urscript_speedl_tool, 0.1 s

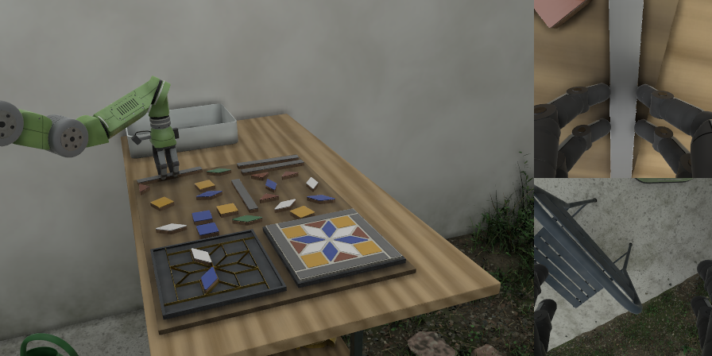R -485 493 437, 0 100 0, 35 0 94, 126, tips 18 -74 147, 18 74 147, -18 74 147, -18 -74 147. L -335 598 1406, 0 100 0, -42 0 91, 22, tips 18 19 147, 18 -19 147, -18 -19 147, -18 19 147. Base. Camera 630, -2 41 91, 100 5 0

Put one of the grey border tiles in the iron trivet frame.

speedl(in_tool([0.000, 0.000, 0.000, 0.00, 0.00, 0.00]), a=5) # right
rq_move(0) # right
set_thumb([0.000, 0.000, 0.000]) # right
set_index([0.000, 0.000, 0.000]) # right
set_middle([0.000, 0.000, 0.000]) # right
set_ring([0.000, 0.000, 0.000]) # right
speedl(in_tool([0.000, 0.000, 0.000, 0.00, 0.00, 0.00]), a=5) # left
rq_move(251) # left
set_thumb([0.000, -0.102, -0.036]) # left
set_index([0.000, 0.085, -0.046]) # left
set_middle([0.000, 0.084, -0.045]) # left
set_ring([0.000, -0.088, -0.045]) # left
set_base([0.000, 0.000, 0.00])
